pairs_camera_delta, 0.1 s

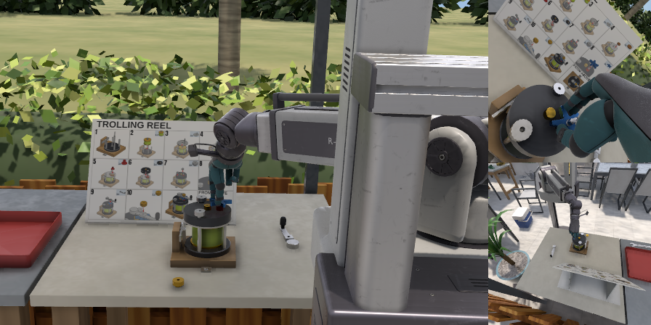R -63 87 1336, -3 96 28, -18 -29 94, 24, tips 17 31 119, 22 69 122, 8 72 123, -8 29 70, -16 30 61. Base. Camera 621, 3 -96 -29

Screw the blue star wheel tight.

position x=+3 y=+1 z=+0 rotation rx=+0.1 ry=+12.0 rz=+3.3 grip=-13 thumb thumb_x=+2 thumb_y=+3 thumb_z=-2 index index_x=+0 index_y=-2 index_z=+0 middle middle_x=+0 middle_y=-5 middle_z=-2 ring ring_x=+0 ring_y=+1 ring_z=+1 little little_x=+0 little_y=+0 little_z=+0 | base forward=+0 left=+0 turn_left=+0.0
